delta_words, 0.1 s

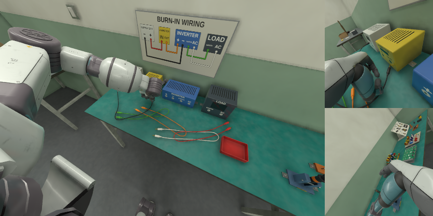R 591 321 -98, -2 19 98, 99 13 -1, 119, tips 21 -14 152, 30 130 154, 6 130 155. L -97 591 569, 11 98 14, 79 0 -62, 0, tips 24 -45 133, 27 -72 136, 8 -54 93. Base. Head 26 51. Camera 623, 0 77 63, 100 0 0

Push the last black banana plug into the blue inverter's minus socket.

R away 1t500500500 L right 7 down 3 away 14t500500500i500500500m501500500 B500500500
